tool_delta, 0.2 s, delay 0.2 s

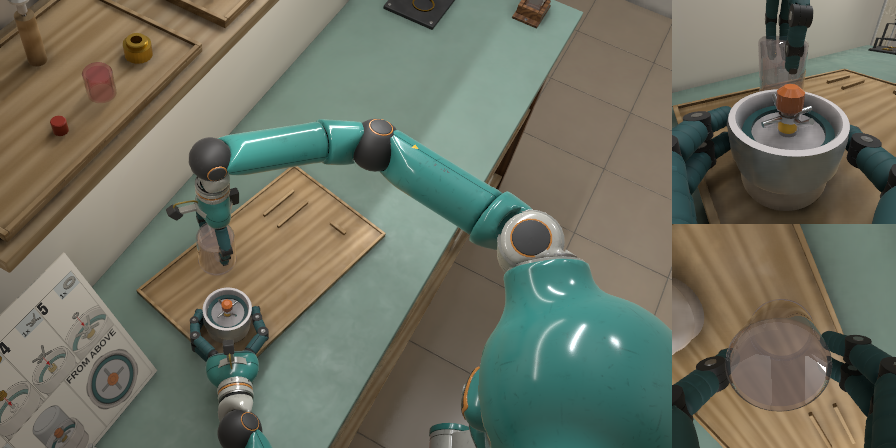R -120 1235 812, 0 100 -2, -41 2 91, 65, tips 0 -45 146, 12 37 147, -12 36 147. L -90 1268 666, -18 16 97, 98 -1 18, 84, tips 0 54 145, 12 -47 147, -12 -48 147. Base. Camera 1321, 7 82 57, 100 -9 0

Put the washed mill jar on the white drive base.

R501495472501500454485t500515499i500489499m500487498 L500500500500500500486t500471498i500521498m500523498 B500500500
